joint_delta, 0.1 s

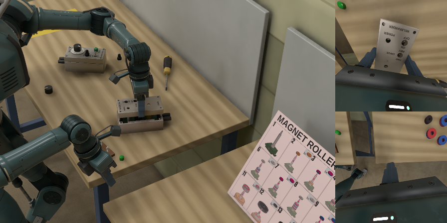R joints 83 73 -77 116 -99 78 -5, 466 -315 146, 36 9 -93, 71 -67 21, 0. L joints 77 26 -76 89 -102 99 -104, 495 95 87, 0 0 -100, -26 97 0, 76. Torso joints 397. Base. Camera 687 -1362 1247, -5 78 -63, 100 8 2

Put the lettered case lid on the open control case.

R500500500500500500500501 L493501496500494493498493 B500500500
